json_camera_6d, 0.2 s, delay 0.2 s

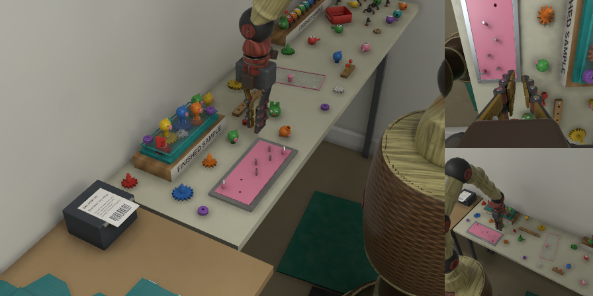R 87 -68 1458, 3 79 61, -85 -30 42, 15. Base. Camera 931, -2 -78 -62
{"arm": {"position": [0.087, -0.068, 1.458], "rotation": [-0.518, 0.533, -0.668, -0.855, -0.299, 0.424], "gripper": 0.015}, "base": [0.000, 0.000, 0.000]}

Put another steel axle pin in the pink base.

{"arm": {"position": [0.090, -0.133, 1.544], "rotation": [-0.512, 0.545, -0.664, -0.859, -0.296, 0.419], "gripper": 0.015}, "base": [0.000, 0.000, 0.000]}
